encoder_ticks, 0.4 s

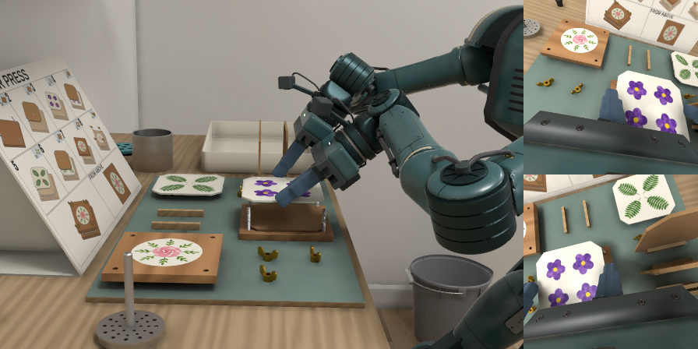R joints 68 27 -72 114 -139 98 75, 493 -70 83, 56 -1 -83, -1 -100 1, 0. L joints 65 31 -78 123 -159 95 81, 490 80 83, 76 1 -64, 1 -100 -1, 0. Torso joints 311. Base. Camera 530 1041 392, 0 -96 -27, -100 0 2
2821,2357,1232,3346,462,3166,2905,0,2784,2403,1158,3446,234,3134,2971,0,311,0,0,2048

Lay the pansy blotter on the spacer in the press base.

2820,2364,1230,3363,469,3167,2914,0,2795,2399,1142,3455,241,3138,2989,0,311,0,0,2048
